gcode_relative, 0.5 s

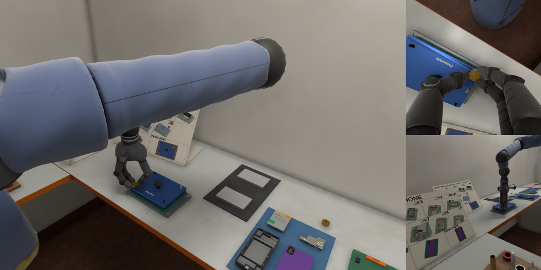R 580 -75 62, 0 0 -100, -23 97 0, 13, tips 0 -20 176, 15 17 177, -15 14 178. Base. Camera -61 -608 695, 82 34 -47, 40 -91 4

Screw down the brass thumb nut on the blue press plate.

G91 G1 X-1.2 Y-0.6 Z-0.1 A0.0 B-0.4 C-51.5 S0.0
